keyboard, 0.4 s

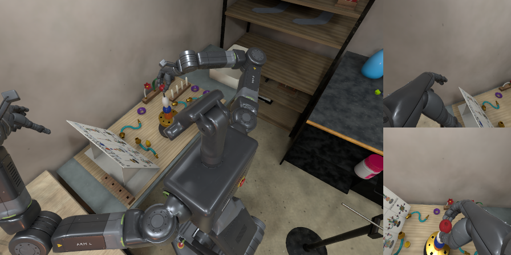R -171 679 747, -37 90 -22, -50 1 86, 26, tips 15 25 124, 23 66 125, 6 66 125, -10 43 56, -22 41 51. L -520 491 404, 15 88 45, 80 16 -58, 96, tips 15 12 123, 23 -106 124, 6 -106 125, -10 -40 66, -22 -39 60. Base. Camera 1876, -4 80 59, 100 4 0

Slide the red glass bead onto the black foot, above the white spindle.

R> a1 f6 x15
